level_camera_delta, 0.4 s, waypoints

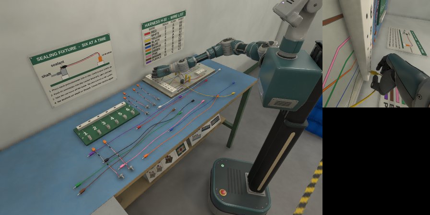R -53 748 1228, -61 50 62, -75 -10 -66, 7, tips 17 31 107, 18 63 108, 6 44 73, -10 40 65, -21 39 59. Base. Camera 1608, -1 65 76, 100 1 0

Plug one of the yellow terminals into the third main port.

R496495503499499500501t500500500i500500500m500500501r500500501l500500500 B500500500
